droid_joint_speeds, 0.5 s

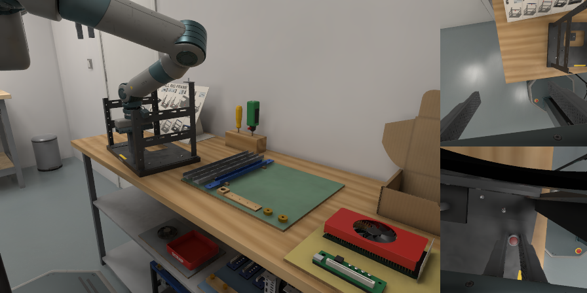R joints 72 27 -120 116 -124 66 19, 411 -106 832, 0 0 -100, -99 13 0, 20. L joints 108 68 -81 116 -72 109 -128, 471 400 1306, 0 0 -100, 0 -100 0, 128. Torso joints 868. Base. Camera -76 -1057 1219, 67 68 -31, 71 -70 0

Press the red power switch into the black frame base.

[0.07, 0.01, 0.00, 0.08, 0.03, 0.03, 0.04, 1.00, 0.01, 0.01, 0.00, 0.02, 0.01, 0.00, 0.01, 0.00, 0.001, 0.000, 0.000, 0.000]
